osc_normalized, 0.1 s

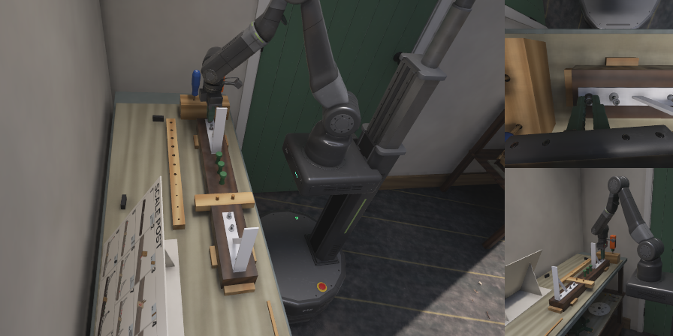R 449 -204 91, 0 0 -100, -9 100 0, 10. Base. Camera 645 829 871, -27 -67 -69, -96 21 17

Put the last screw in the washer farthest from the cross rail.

[-0.001, -0.002, 0.000, 0.000, 0.000, -0.111, 1.00, 0.000, 0.000, 0.000]
